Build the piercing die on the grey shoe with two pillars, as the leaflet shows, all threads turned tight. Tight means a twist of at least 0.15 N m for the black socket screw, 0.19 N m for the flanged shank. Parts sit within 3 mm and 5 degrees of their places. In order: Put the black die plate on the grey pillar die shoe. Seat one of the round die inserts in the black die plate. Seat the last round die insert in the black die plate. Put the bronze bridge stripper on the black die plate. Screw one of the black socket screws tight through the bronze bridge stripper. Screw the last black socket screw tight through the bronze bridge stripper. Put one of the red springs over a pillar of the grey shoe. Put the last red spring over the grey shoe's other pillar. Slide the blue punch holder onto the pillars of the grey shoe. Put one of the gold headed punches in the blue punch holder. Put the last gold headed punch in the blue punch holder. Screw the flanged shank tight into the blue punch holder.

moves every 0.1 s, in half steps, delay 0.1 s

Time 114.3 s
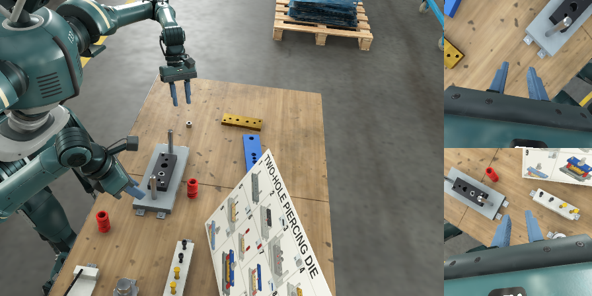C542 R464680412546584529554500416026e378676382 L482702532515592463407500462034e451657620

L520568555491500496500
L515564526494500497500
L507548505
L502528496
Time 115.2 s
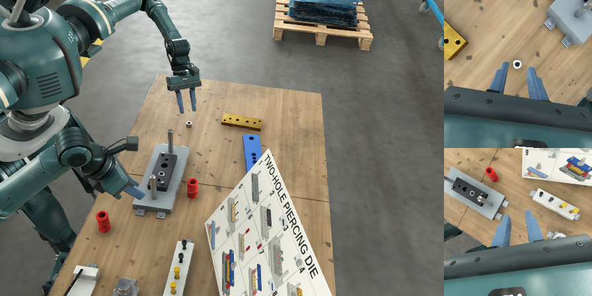C542 R464680412546584529554500416026e378676382 L486717542518589458407501462034e439652628

L504540486501500502500
L505534488
L504528491
L501524495
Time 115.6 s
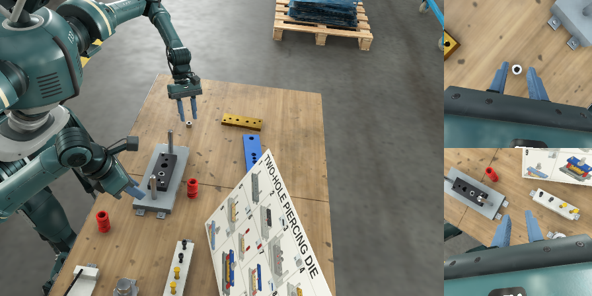C542 R464680412546584529554500416026e378676382 L487725539517589458407500462034e443657626

hold
L500504500
hold
hold
L500500500500500500466
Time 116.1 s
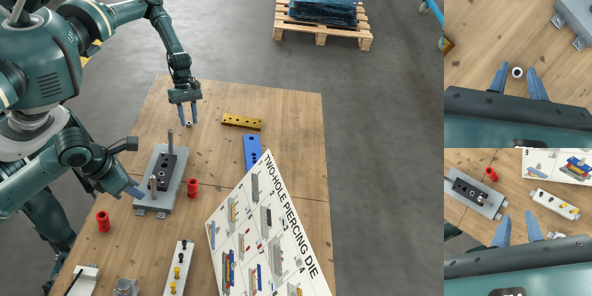C542 R464680412546584529554500416026e378676382 L487728538517589458407500462034e444658625

L503498501
hold
hold
hold
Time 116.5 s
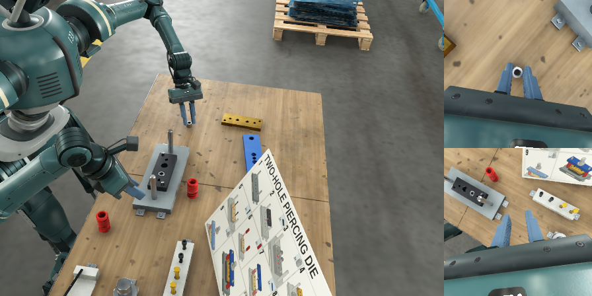C542 R464680412546584529554500416026e378676382 L487728538517589458407500462019e444658625

L511480491500496500500
L524458477500492500500
L528446445500484500500
L524442413500476500500
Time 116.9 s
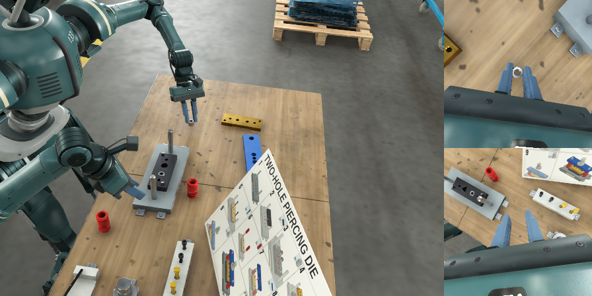C542 R464680412546584529554500416026e378676382 L490723536519589459408500460018e446659624

L510450393500468500500
L496458387499464498500e581546403
L485468384499462498500e581538383
L474476381500460500500e575536365
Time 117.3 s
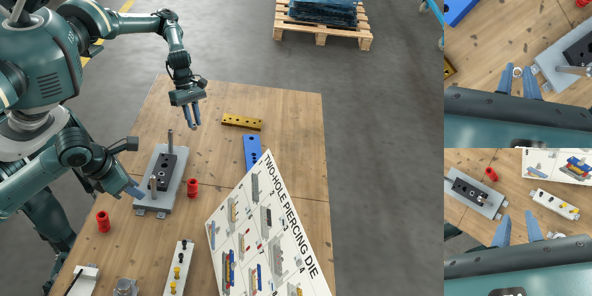C542 R464680412546584529554500416026e378676381 L492712514527589464420500440018e462669607

L463486383500460500500
L453496389500462500500
L439510401497468499500
L434524420497474499500
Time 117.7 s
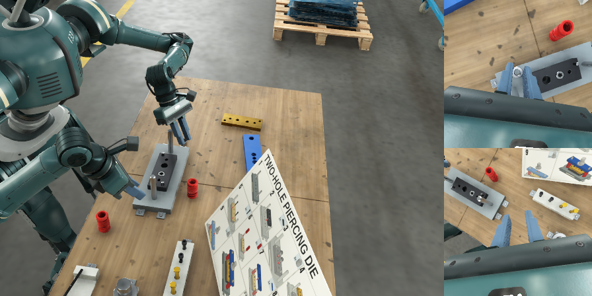C542 R464680412546584529554500416026e378676382 L485709489537589474441500419018e475677576

L444532454498482501500
L461532483500490500500e496510468
L480520497e502496492
L493506499
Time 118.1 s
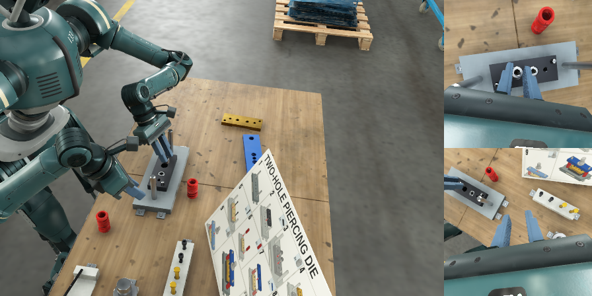C542 R464680412546584529554500416026e378676382 L473715477541589479453500412018e475682558

hold
hold
L501506502500500504500
L501512502
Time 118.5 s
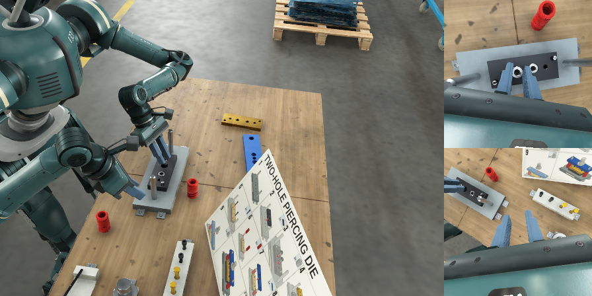C542 R464680412546584529554500416026e378676382 L472716477540589479453500412018e475682558

L500512500502500503500
L499508498
L500506500
L499506503
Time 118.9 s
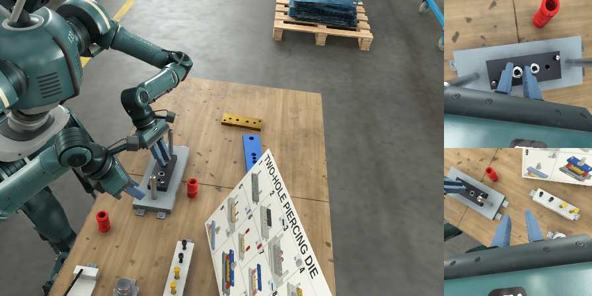C542 R464680412546584529554500416026e378676382 L472719477538590480453500411018e475682558

L498506501
L498508501
hold
L500508500
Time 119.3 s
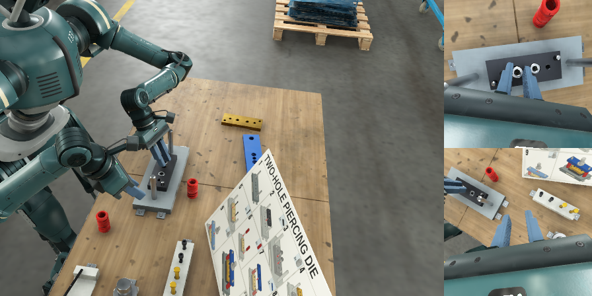C542 R464680412546584529554500416026e378676382 L472719477539590479453500411018e475683559

L500510500
L501512502
L501516502
L500518500
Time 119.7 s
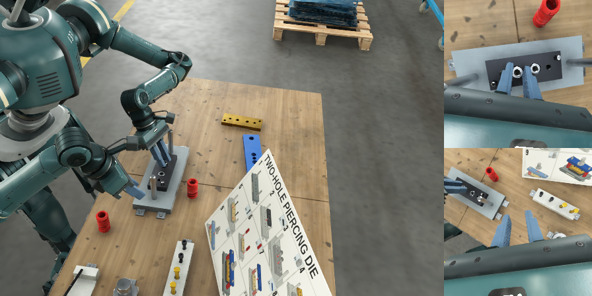C542 R464680412546584529554500416026e378676382 L472720477539590479453499412018e474683559

L498518501
L498520501
hold
L499518503
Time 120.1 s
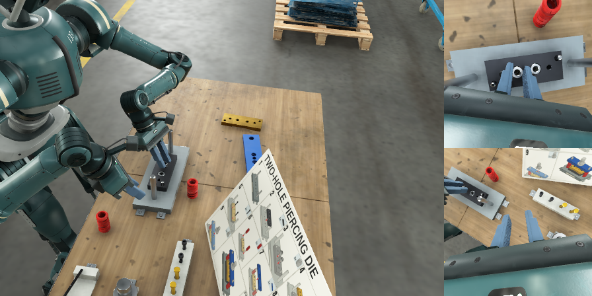C542 R464680412546584529554500416026e378676382 L472720477539589479453500411018e474683559

hold
hold
L501508502501500502510
L501502502502500503508
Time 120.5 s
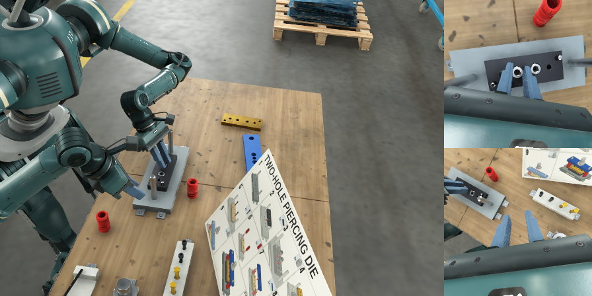C542 R464680412546584529554500416026e378676381 L472721477539589479453499412018e474684559

L501498502509500516500
L498494501517500530500
L497494502521500536500
L495492503519500537500
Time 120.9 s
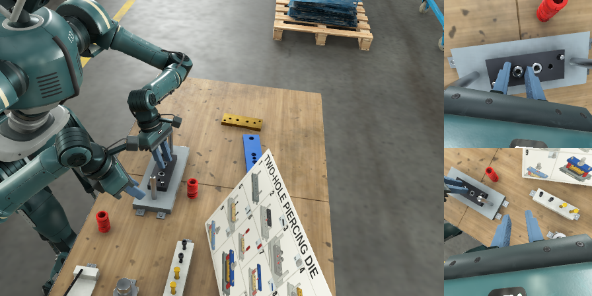C542 R464680412546584529554500416026e378676381 L472720477525596487454500411026e475683557

L495492503518500536500e510472478
L497494502518500531500e516458479
L498494501511500519500
L498498501
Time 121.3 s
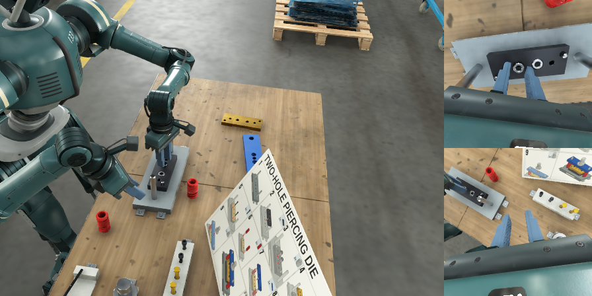C542 R464680412546584529554500416026e378676382 L471718478500600500454500411026e477677552

hold
hold
L500502500500500500486
L499504498501500497500
L499508498
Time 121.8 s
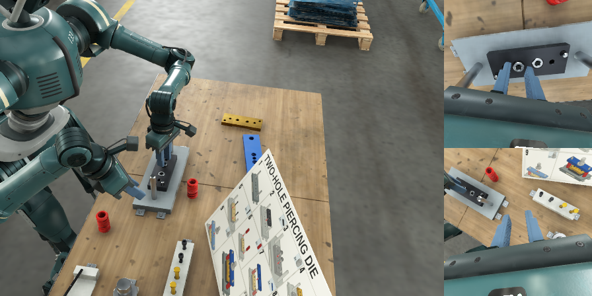C542 R464680412546584529554500416026e378676382 L471719478499600500454500411021e477676552

L499510498
L500510500
L500510500
L500514500
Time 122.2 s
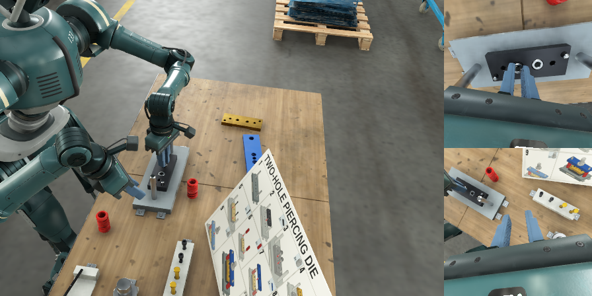C542 R464680412546584529554500416026e378676382 L471720478500600500454500411012e477677551

L500518500
L501522502
L501526502
L501526502
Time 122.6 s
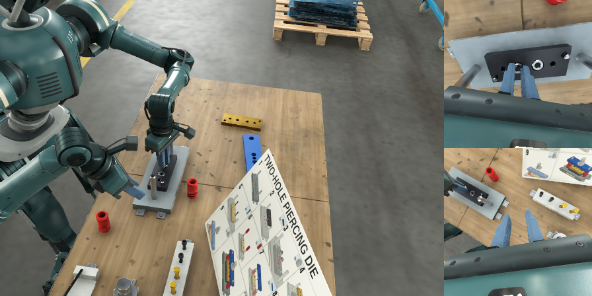C542 R464680412546584529554500416026e378676382 L471721478500600500453500411012e477677552

L500526500
L500524500
L501524502
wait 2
L512492498501500497540
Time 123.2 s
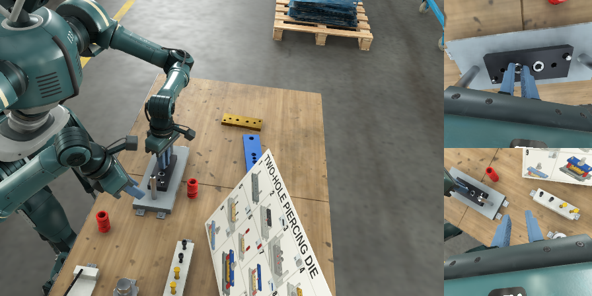C542 R464680412546584529554500416026e378676382 L471722478500600500453500411012e477678552

L529460498500498496540
L558442513496496493540
L582448539495494491540
L595462561493492488540
